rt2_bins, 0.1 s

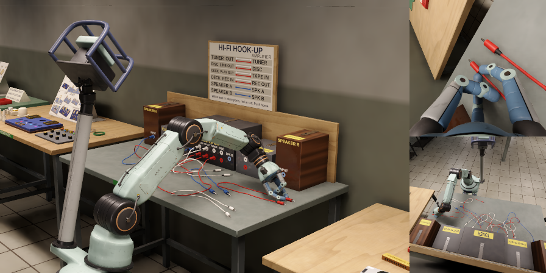R 626 -190 16, 8 -71 -70, -6 70 -71, 19, tips 0 29 102, 10 6 145, -10 6 145. Base. Camera -930 -1426 745, 66 72 -24, 74 -68 0

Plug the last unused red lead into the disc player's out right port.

0 128 128 128 128 128 128 237 128 128 128 131 130 130 125 130 130 128 128 128
